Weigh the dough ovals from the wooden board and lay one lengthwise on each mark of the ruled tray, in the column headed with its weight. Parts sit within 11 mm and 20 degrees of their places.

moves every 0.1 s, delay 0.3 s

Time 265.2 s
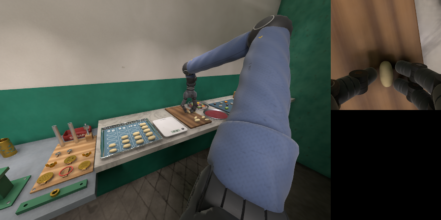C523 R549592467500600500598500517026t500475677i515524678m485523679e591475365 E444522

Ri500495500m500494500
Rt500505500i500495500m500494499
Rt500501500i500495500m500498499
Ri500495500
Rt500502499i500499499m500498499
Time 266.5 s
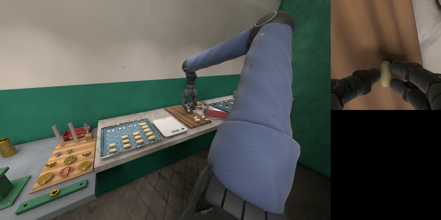C523 R545584462500600501600500510014t500480676i515517678m485517678e591472362 E444522

R464493458499514500500
R463495457499515500500
R463497456499515501500
R464499456499514501500
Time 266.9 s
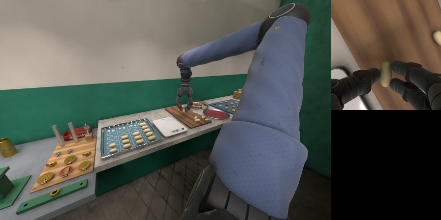C523 R530580445501600501599499488014t500481676i515516678m485517678e596471357 E444522

R464501457499514501500e499500501
R464505458499515501500e491492499
R469512463499513500500e493498504
R476518471499511501500e499510512
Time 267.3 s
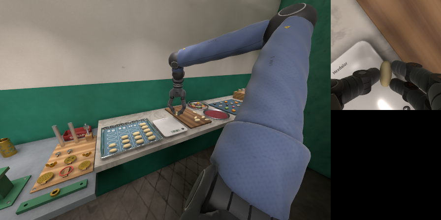C523 R516580429500600501595500470014t500481676i515516678m485517678e597471356 E444522

R486520484499507501500e502515515
R495517494e503513512
R500509498
hold
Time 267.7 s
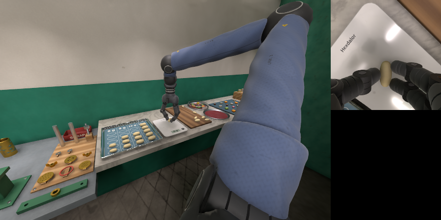C523 R505587417501600500589500455013t500481676i515516678m485517678e595472359 E444522

R500498498
hold
hold
hold
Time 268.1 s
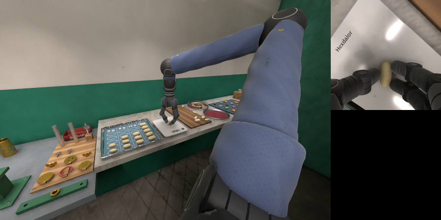C523 R505590417500600500589500455013t500481676i515516678m485517678e596473360 E444522

Rt500502500i500499500m500498500
Rt500501500i500499500m500499500
Rt500499500i500501500m500501500
Rt500497500i500503500m500503500
Rt500496500i500504500m500504500
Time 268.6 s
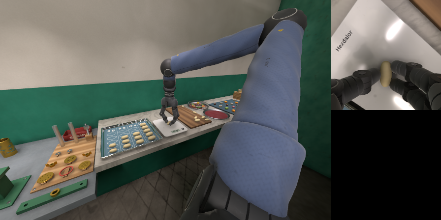C523 R505590417500600500589500455014t500480677i515517678m485517679e596473360 E444522

hold
Rt500499500i500503500m500503500
hold
hold
